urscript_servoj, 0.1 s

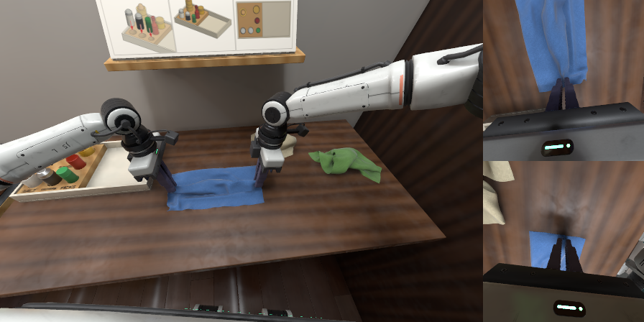R joints 105 12 -125 84 117 -58 140, 475 -34 836, -5 10 -99, -99 -16 3, 10. L joints 62 54 -67 106 -101 90 -32, 441 242 836, -1 -11 -99, -99 -17 3, 7. Torso joints 338. Base. Head 3 49. Camera 148 4 1304, 66 3 -75, 5 -100 0
servoj([1.8341, 0.2062, -2.1789, 1.4719, 2.0346, -1.0056, 2.4448]) # right
rq_move(235) # right
servoj([1.0822, 0.9343, -1.1660, 1.8422, -1.7623, 1.5748, -0.5590]) # left
rq_move(240) # left
set_torso([0.338])
set_base([0.000, 0.000, 0.0000])
set_head([0.0518, 0.8497])

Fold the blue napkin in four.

servoj([1.8449, 0.1838, -2.2058, 1.4994, 1.9893, -0.9721, 2.5020]) # right
rq_move(253) # right
servoj([1.0770, 0.9224, -1.1836, 1.8435, -1.8050, 1.5683, -0.5457]) # left
rq_move(244) # left
set_base([0.000, 0.000, -0.0003])
set_head([0.0504, 0.8475])
